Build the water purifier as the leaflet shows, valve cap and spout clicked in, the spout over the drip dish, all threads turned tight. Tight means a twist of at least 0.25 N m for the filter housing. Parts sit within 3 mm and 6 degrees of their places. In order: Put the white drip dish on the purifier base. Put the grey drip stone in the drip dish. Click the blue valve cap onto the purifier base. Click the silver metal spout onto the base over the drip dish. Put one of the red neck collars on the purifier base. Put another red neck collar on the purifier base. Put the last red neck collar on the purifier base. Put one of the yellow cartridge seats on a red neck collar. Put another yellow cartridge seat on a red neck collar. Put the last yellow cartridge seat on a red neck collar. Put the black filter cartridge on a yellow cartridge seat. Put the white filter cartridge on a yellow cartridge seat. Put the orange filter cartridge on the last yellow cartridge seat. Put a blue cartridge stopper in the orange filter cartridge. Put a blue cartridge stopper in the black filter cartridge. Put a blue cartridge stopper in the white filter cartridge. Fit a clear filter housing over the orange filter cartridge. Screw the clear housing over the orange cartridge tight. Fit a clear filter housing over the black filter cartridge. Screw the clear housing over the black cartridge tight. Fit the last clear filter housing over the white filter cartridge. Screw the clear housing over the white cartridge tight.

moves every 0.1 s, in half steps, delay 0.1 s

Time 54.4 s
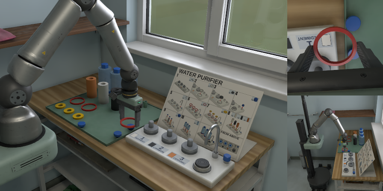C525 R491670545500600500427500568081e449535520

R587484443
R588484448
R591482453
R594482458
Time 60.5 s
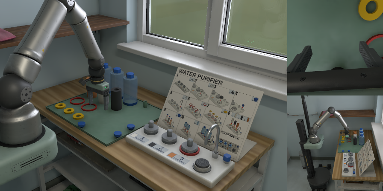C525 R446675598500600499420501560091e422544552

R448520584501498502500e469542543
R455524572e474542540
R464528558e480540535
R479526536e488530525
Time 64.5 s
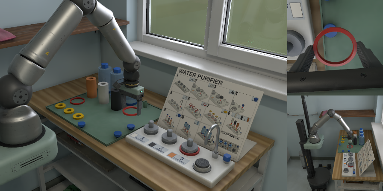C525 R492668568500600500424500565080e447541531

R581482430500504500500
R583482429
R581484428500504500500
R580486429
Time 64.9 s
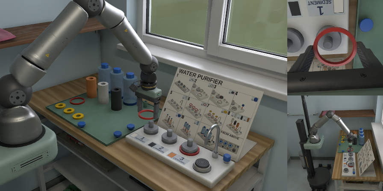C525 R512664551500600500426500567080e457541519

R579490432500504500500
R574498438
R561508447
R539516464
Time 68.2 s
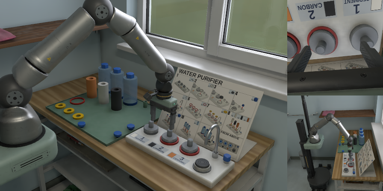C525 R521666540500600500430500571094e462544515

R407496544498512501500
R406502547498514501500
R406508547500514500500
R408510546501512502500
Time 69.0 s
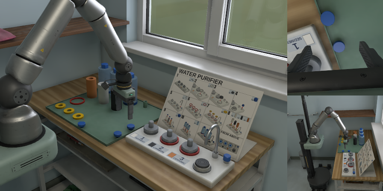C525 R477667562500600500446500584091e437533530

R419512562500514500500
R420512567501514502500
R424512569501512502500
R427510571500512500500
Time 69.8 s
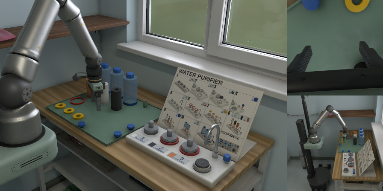C525 R445672590500600500463500593091e417538547

R442510585501512502500
R446512588501512502500
R446512588500514500500
R446514588500514500500
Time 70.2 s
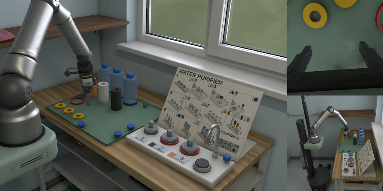C525 R430675612500600500474500596091e405549559

R446516588502512499500
R448520584502510499500
R455526572500506500500
R464530558501504502500
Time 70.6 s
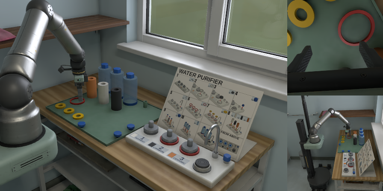C525 R418679630500600499482501598091e398561567

R479526536
R490520517
R496512505
hold
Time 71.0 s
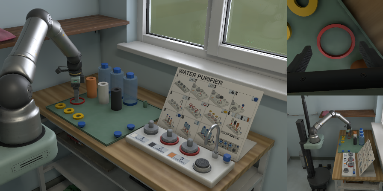C525 R414684637500600500484500599091e396567570

hold
hold
R503510501
R503522501
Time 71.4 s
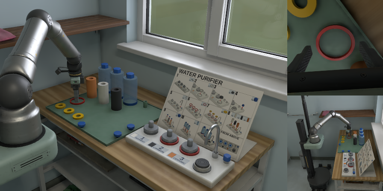C525 R414684637500600500484500599091e396567570

R501524502
R498520501
hold
R500504500
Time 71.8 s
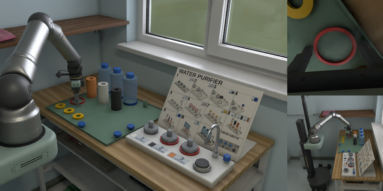C525 R414689637500600500484500599091e397571572

R500500500500500500486
hold
hold
hold
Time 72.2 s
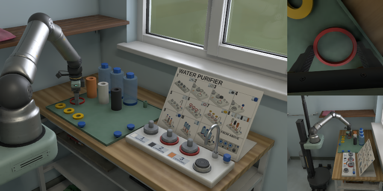C525 R414689638500600500484500599080e397571572

hold
R502500499500500500496
hold
R500500500
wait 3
R502484499
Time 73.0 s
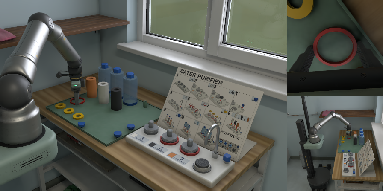C525 R414689637500600500484500599080e397571572

R507468493
R530460473500496500500
R557460452500492500500
R574464438500488500500
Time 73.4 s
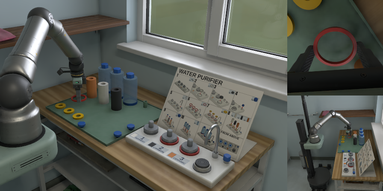C525 R421682632500600500481500598080e401562568

R579470432500486500500
R580478429497484499500
R580480429497482499500
R580482429500482500500
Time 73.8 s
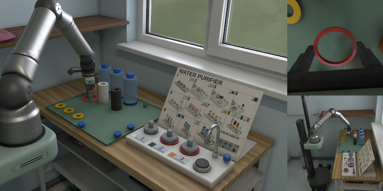C525 R438676616500600500468500595080e412552560

R581482428500484500500
R583482429500484500500
R581482430500484500500
R580482429500484500500
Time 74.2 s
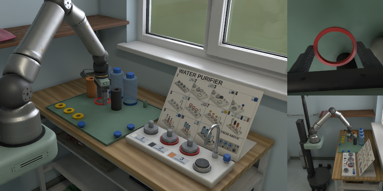C525 R457672601500600500457500590080e424545551

R581482428498484501500
R581482428498484501500
R581482430500482500500
R581482430499482498500
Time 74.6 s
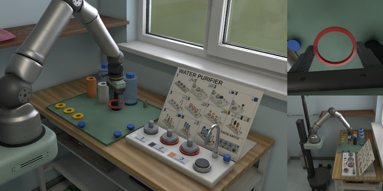C525 R475668585499600500445499583080e436541541

R583482429499484498500
R581482428500484500500e538492457
R580482429500484500500
R581486430500484500500
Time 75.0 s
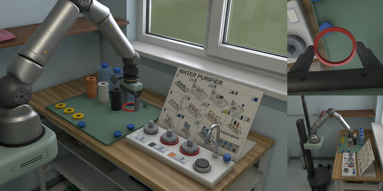C525 R491664571499600500436500577080e443539533

R580490429500484500500
R573498436500488500500
R561508447499492498500
R540516466
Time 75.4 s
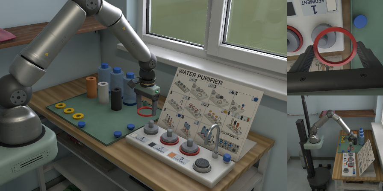C525 R508663557499600500428500569080e452540524

R519518482
R505512494500500500500
hold
hold
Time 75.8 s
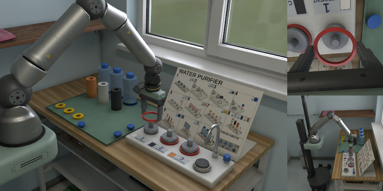C525 R512666553500600500427500569080e457543522

hold
R501514502
R501532502
R501546502
R500554500
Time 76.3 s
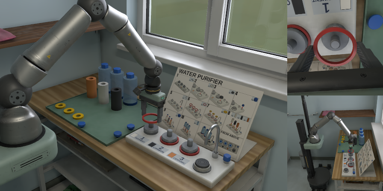C525 R512669553500600500427500569080e458545523

R500552500
R500544500
R499534498
R500526500
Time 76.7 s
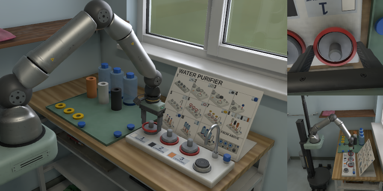C525 R512680553500600500427500569080e462551526

R500514500
hold
hold
hold
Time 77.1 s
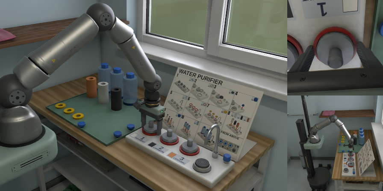C525 R512684553500600500427500569080e464554526

R500500500500500500514
hold
hold
hold
R500492500
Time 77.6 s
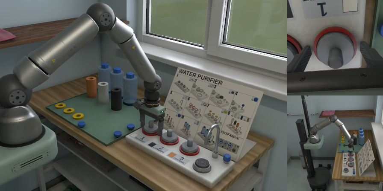C525 R512684553500600500427500569094e464554526

R500476500
R491454504
R476432511500500500497
R452430523
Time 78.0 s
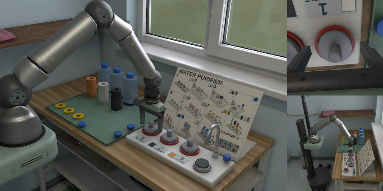C525 R511677554500600500427500569093e459547525

R427448535500500500493
R409472545500500500486
R402490545
R402500545499500503493
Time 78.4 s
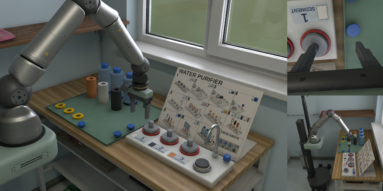C525 R497667560500600500427500569077e449539527

R402508547
R401514546500500500500
R402516545
R402516545
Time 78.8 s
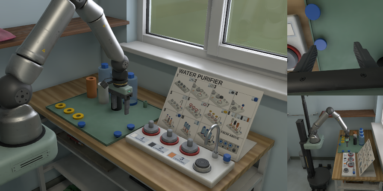C525 R472669572500600500427500569070e435536535

R403518546
R403518546500500500497
R402520545500498500497
R402522545
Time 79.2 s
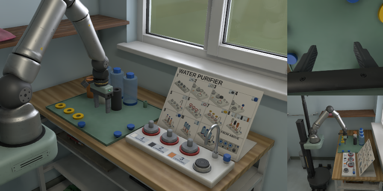C525 R452672580500600500427500569070e426536541

R405524545
R413528542
R423534536
R445532525
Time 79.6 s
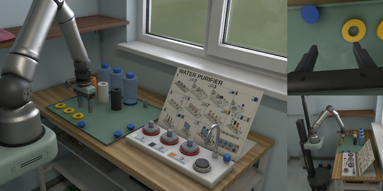C525 R431678590500600500427500568067e414540550

R471528515
R489518505
R496508501
hold
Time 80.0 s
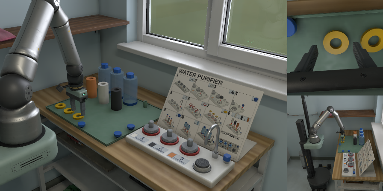C525 R423684593500600500427500568067e410544555

hold
hold
R500510500
R500522500
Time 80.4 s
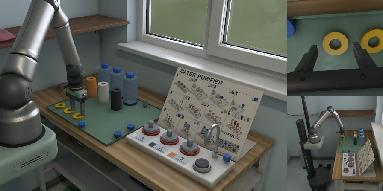C525 R423684593500600500427500568067e410544555

R501526502
R500520500
R500512500
hold
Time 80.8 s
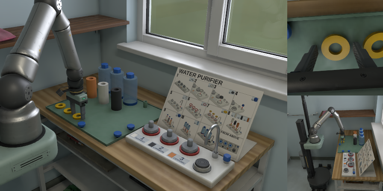C525 R423689593500600500427500568067e411548558

hold
R500500500500500500482
hold
hold
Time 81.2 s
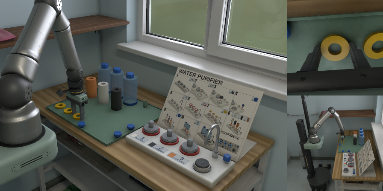C525 R423689593500600500427500568053e411548558

hold
R500500500500500500495
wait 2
R500486500
R507470496
R533462480
R562462463
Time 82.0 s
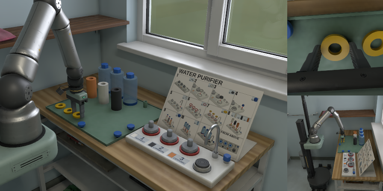C525 R424685593500600500427500568053e412544554

R580466450
R585474447
R587480446
R588482445
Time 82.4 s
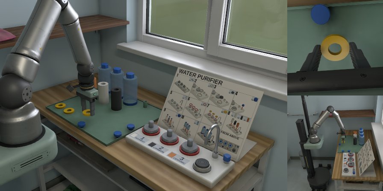C525 R440679583500600500427500568053e421539547

R588484445
R591486445
R591486445
R589484446
